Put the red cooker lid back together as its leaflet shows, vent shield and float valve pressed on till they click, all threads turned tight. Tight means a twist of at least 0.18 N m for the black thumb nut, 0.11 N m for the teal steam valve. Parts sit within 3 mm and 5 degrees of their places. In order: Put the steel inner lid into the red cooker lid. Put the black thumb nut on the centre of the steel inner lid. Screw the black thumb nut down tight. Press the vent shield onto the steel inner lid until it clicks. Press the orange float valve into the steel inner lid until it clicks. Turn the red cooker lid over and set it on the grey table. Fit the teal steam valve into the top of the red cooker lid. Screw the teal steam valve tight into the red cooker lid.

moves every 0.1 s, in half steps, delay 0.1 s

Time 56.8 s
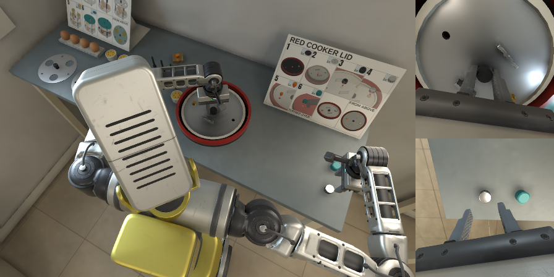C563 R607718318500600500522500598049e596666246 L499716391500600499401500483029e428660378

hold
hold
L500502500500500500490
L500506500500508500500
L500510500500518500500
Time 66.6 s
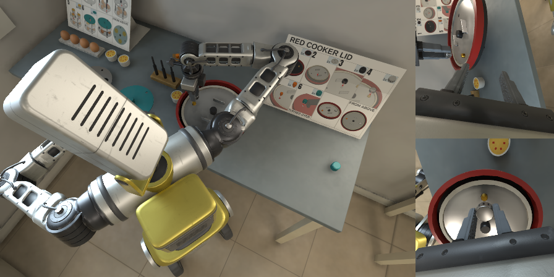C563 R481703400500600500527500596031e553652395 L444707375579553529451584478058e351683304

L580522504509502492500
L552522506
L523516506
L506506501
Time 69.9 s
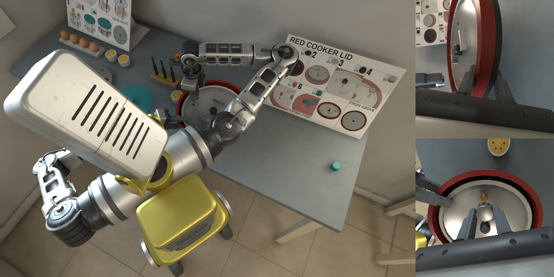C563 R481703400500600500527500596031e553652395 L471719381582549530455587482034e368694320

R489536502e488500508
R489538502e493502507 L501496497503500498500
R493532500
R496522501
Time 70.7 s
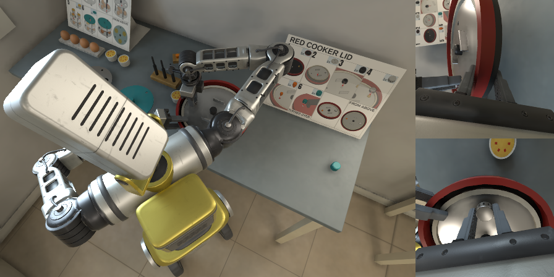C563 R479713401500600500527500596031e551652397 L471719380582549530454587482034e368693320

R499520498
R499516498
R499516498
R499522498
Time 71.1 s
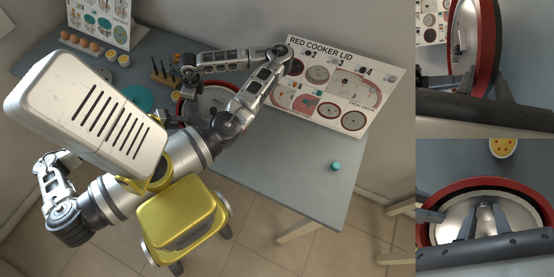C563 R479715401500600501527499596031e551653397 L471719380582549530455587482034e368693320

R499526498
R499532498
R499534498
hold
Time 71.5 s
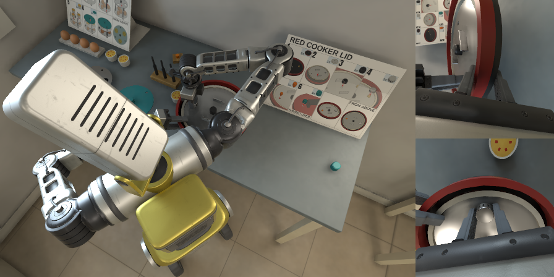C563 R479717401500600500527500596031e551654397 L471719380582548531455587481034e368694320

hold
R502512499
R502498499
R501494497
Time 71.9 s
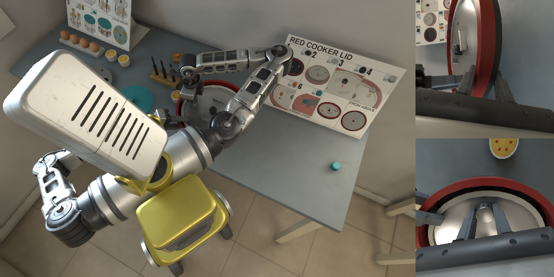C563 R479717401500600500527500596031e551654397 L471719380582549531455587481034e368694320

R499494498
hold
R499494498
hold
hold
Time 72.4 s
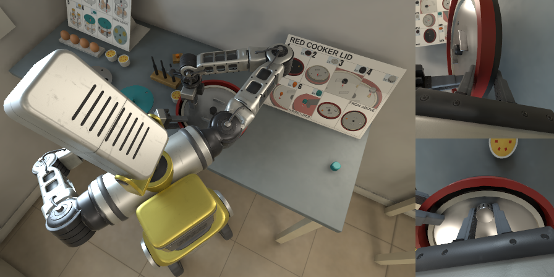C563 R479716401500600501527499596031e551654397 L471719381582549530454587483034e368693321

R500500500500500500500
hold
hold
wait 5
R500500500500500500513 L502498499502500496524
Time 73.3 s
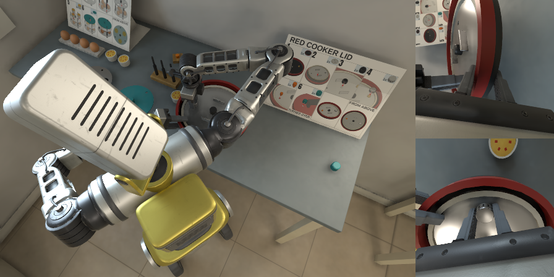C563 R479716401500600501527499596031e551654397 L471719381582549530454587482034e368693321

hold
hold
hold
R500494500 L494498499
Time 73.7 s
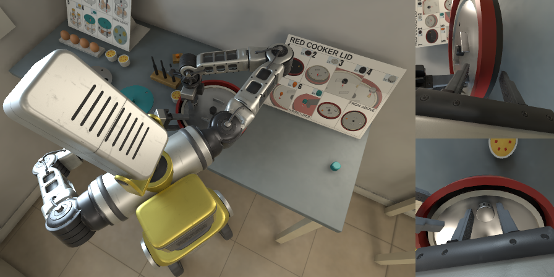C563 R479716401500600501527499596044e551654397 L471719380582548531455588483058e368694320

R499470498498500501500 L480488492
R498442504 L467480486
R492422527503504505500 L457474483
R486420555508510509500 L454472482
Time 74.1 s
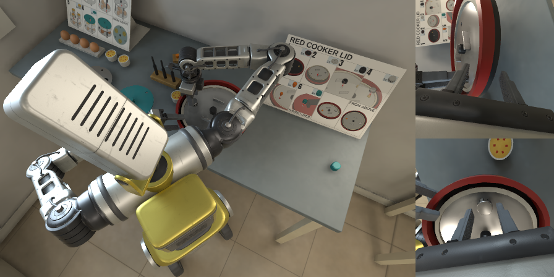C563 R479707402499600501528500596044e551652397 L466716378582547531456588483058e365693318

R478442582511516512500 L448464480499500503500
R472468603511518517494 L445460479
R472488613512518518500e482492509 L456464484498500501500
R473498614512518518500 L472472490
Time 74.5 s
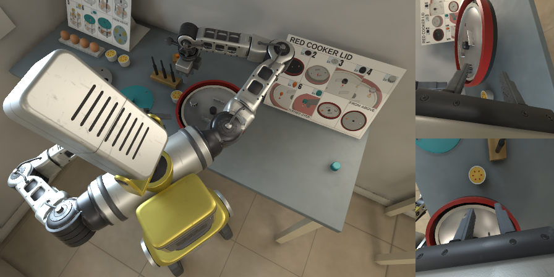C563 R474696421489599509539496592038e550650397 L454708374582549531454587483058e357688310

R471500615512520518500 L486486497
R471502615512520518500 L496496501
R471510615513518520500
R472520613512518521500
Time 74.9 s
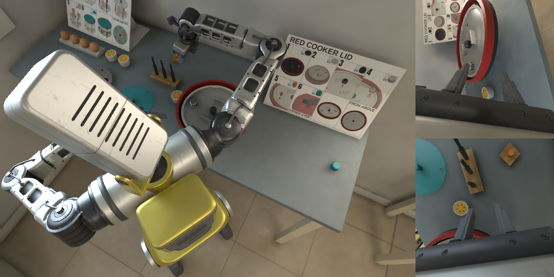C563 R468696446478596519553495585038e545649401 L452705373582549531454587483058e354686308

R473538607510518522500
R475554599510518522500e468516517
R478568587509516518500
R483572572507512514500
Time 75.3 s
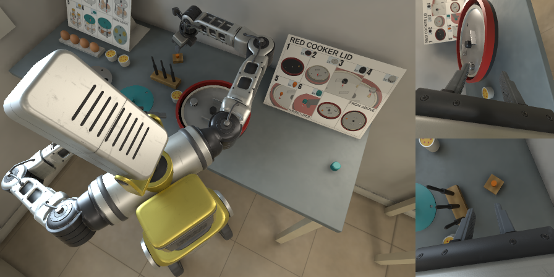C563 R463705468467590529564499577038e537652405 L452705374582549531454587483058e354685308

R488562551504506509500
R492542532503502505500
R496522515
hold
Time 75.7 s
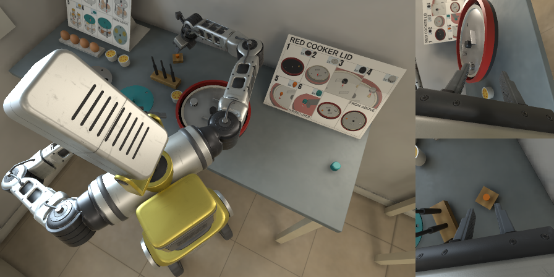C563 R461716478463587533567500574038e530658408 L452705374582549531454587483058e354685308

hold
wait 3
L500502500
hold
hold
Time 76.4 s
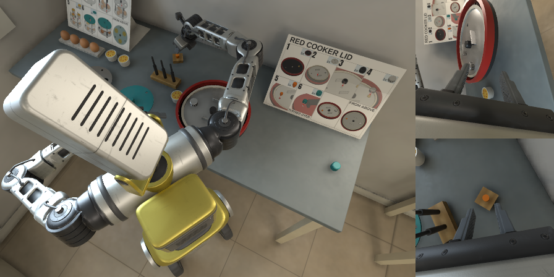C563 R461717478463587533567500574038e530658408 L452705373582549531454587483058e354686308

R498504501
R491524511
R482548519
R477560523
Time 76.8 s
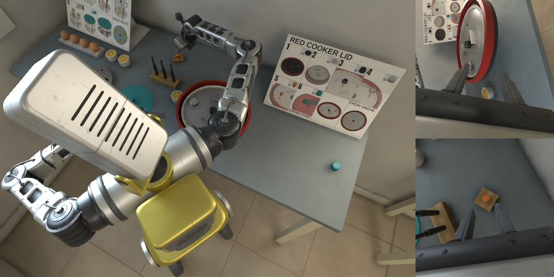C563 R460719479463587533567500574038e528659408 L452705373582549531454587483058e354686308

R477558523
R481546518
R484534513
R491518508
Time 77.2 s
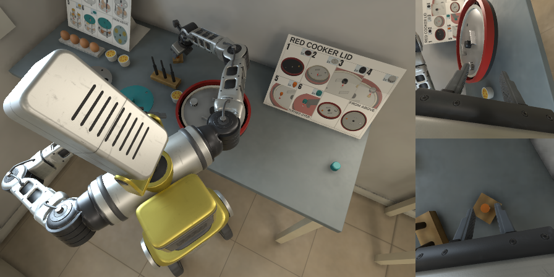C563 R455731484463587533567500574038e518666410 L452705374582549531454587483058e354686308

R498506504500500500462
hold
hold
hold
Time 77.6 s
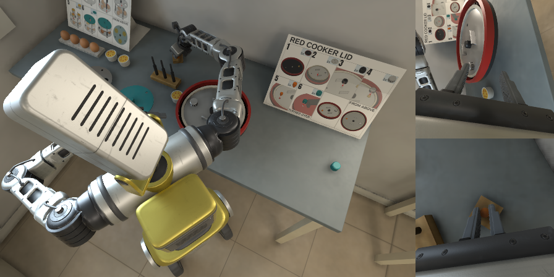C563 R454733485463587533567500574016e516667411 L452705373582549531454587483058e354686308

hold
hold
R500482500 L466504499487494502500
R500464500 L434508498471484503500
R500452500 L421510497452472503500
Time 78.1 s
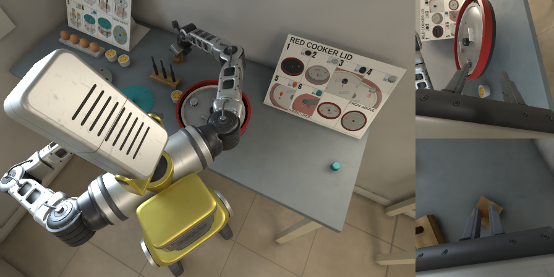C563 R454731485463587533567500574016e516667411 L447706373580552530454585475058e353685307

R499450496 L426512494437460503500
R497432485 L430512492433452504500
R491412468 L430512489434448506500e482448488
R486402447 L429510487435444507500
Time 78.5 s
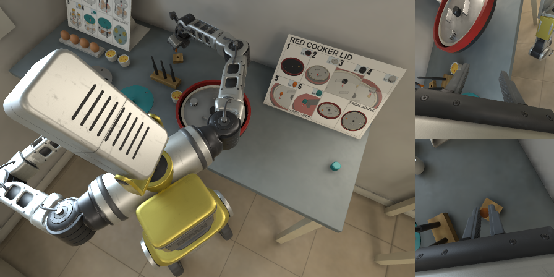C563 R453717483463587533567500574016e520661410 L431708372570567526468562428058e348677302

R481406431 L431510486439442509500
R478412421500500500500 L432510485443440509500
R475416416e527454487 L431510483446436509500
R474420411e517456489 L433510482448434513500
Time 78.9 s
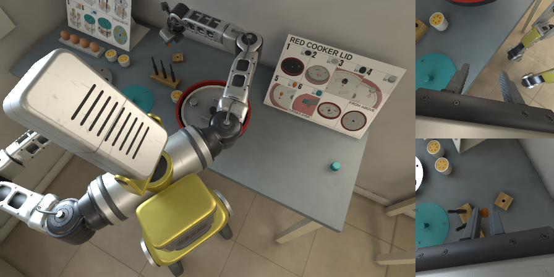C563 R449697467463586534567500574016e528651408 L416710369554581520504521402058e345667299

R474428407e511466491 L432510481452432515500
R471440399 L432508478457428514500
R469452393 L433508475461426517500
R468466387 L433508475463426517500
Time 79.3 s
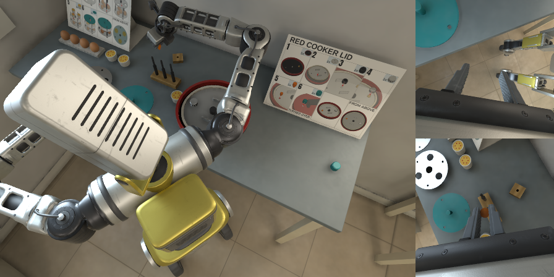C563 R443682446463586534567500574016e532643406 L401712365536592514553492416058e344660296

R467480385 L433508472467424519500e497466485
R466490388e477474501 L434506470473422521500e499470484
R469496396 L436504468476422521500e497480485
R476500417 L433506465479424523500e496482479
